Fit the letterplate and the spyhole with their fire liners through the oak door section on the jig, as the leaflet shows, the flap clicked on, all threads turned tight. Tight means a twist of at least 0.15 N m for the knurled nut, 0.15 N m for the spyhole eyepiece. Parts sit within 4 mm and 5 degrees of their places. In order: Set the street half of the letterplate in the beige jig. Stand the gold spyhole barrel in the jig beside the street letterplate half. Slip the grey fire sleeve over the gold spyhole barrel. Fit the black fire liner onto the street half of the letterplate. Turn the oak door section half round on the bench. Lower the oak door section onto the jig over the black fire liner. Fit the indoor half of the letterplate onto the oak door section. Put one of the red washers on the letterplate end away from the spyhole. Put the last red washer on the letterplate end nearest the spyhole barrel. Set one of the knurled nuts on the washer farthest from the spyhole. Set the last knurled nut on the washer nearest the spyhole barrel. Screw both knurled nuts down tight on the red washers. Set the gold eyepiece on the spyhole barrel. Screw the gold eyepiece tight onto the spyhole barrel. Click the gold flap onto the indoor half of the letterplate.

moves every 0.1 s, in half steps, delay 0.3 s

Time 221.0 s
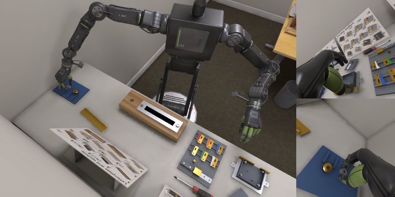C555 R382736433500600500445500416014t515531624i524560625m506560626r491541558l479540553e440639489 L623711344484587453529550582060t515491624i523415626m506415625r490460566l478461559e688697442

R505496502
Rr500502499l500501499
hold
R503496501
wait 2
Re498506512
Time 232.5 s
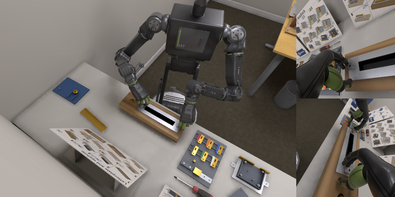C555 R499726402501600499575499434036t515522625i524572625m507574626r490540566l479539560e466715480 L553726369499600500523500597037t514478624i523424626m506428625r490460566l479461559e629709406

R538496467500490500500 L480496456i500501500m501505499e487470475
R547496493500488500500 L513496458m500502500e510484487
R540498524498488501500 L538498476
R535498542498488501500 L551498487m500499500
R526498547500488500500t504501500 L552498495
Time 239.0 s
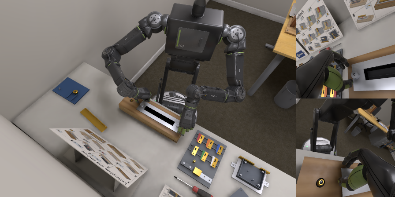C555 R500726405500600500586499551035t515522624i524572625m506572625r490540566l479539560e454688456 L553727362499600501524499597035t515478624i524429625m506428625r490460566l479461559e630705403

R456498467e499474481 L515498557e517510510
R477496460e507476469 L494500548
R509496459e520490459 L469498524
R525498457 L451500518
R529498460 L451500512i500507499
R541498489i499496500m499495499 L461500484i500505499m501505499
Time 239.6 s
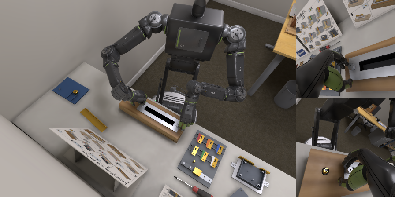C555 R494726399501600501586499552037t515522624i524572625m507574626r490540566l479539560e454685452 L554726369499600500523500597037t515478624i523425626m506428625r490460566l479461559e631706404

R550498520i499494500m500499500 L479498455i500501500m501507499
R528498540498500501500 L511496459i500499500m500502500
R497496545 L537496480
R482496544i500501500 L550498490m500499500
R474498541t503503500i500501500 L552498494
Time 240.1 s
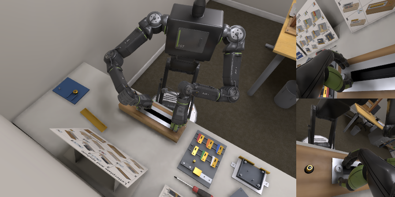C555 R504726394501600501586499552035t515521624i524572625m506571625r490540566l479539560e459686446 L543727366499600501524499597034t515478624i524430625m506429625r490460566l479461559e621705402

R462500512t503505500 L543500519t495496499e540504507
R454498478t501502500 L523500549e524508510
R476498462 L493500544
R509498459t500499500 L467498525
R525498457 L451498518t500501500
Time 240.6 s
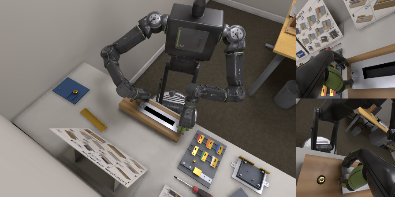C555 R498726403500600500586500552035t515522624i524572626m506571625r490540566l479539560e453685455 L553726364499600501524499597035t515479624i524428625m506428625r490460566l479461559e631705403

R529498460 L451498512i500507500
R541498489i499496499m499494498 L457498485i500505500
R550498520i499493499m500499499 L477498455i500501500m501506499
R528498540i500498500 L511496459m500502500
R497496545m500501501 L537498480i500499500
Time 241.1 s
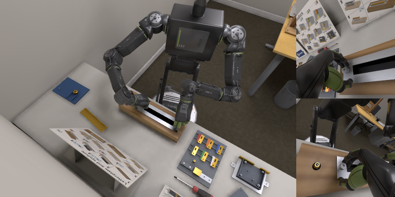C555 R500726392501600501586499552037t515522624i524575626m506572625r490540566l479539560e459685446 L545727370499600501524499597037t515478624i524428625m506425626r490460566l479461559e622705403

R482496544i500501500 L550498490m500499500
R476498540t504503500 L552498494t497499500
R462498512t503504500 L541500520t495496500
R454498478t500501500 L521500550t498497500e524510510
R476498462 L491500545t500499500
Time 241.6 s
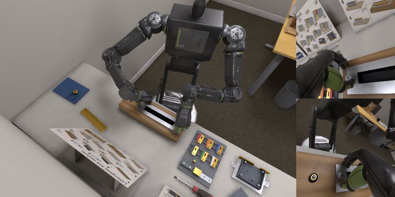C555 R502726401500600500586500552038t513518625i524571625m506572625r490540566l479539560e455686452 L549727363499600501524499597038t519482624i524429625m506429625r490460566l479461559e626705402

R509498459 L467498525
R525498457 L451498518
R529498460m499494498 L451498512i500507499
R543498489m499494498 L461498484i500505499m500505499
R552498520i498494500m500499500 L479498455i500501500
